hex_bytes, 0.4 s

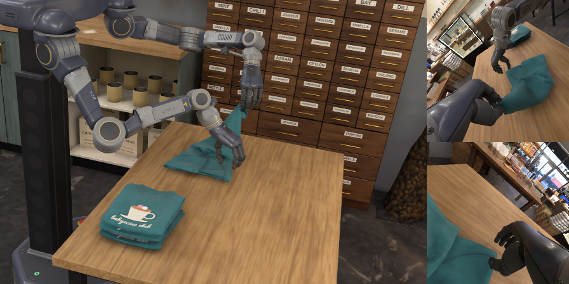R 121 780 1445, 2 100 0, 97 -1 -23, 33, tips 15 23 124, 21 71 125, 4 71 125, -13 71 122, -28 74 109. L 172 664 1671, -1 100 -1, 1 1 100, 0, tips 16 -43 122, 20 -58 125, 4 -54 124, -12 -52 122, -27 -53 109. Base. Camera 1642, 4 44 90, 100 -9 0

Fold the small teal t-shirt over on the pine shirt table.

7FD7FE86780D80683AA6B8008008008008008008008008008008008008008008007F38208008038027EEFFF800800800800800800800800800800800800800800800800800800
